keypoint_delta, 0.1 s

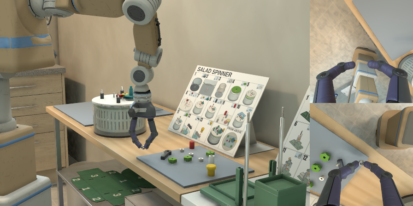R -43 445 1448, 0 100 0, -89 0 47, 9, tips 0 -13 146, 0 13 147. L -516 249 2057, -2 100 -1, 99 2 -12, 26, tips 0 22 130, 0 -21 130. Base. Camera 500, 0 21 98, 100 1 0

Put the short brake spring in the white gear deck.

R500500502492499503508499495t500506498i500491497 L500500500504500499496500501t500501499i500500500
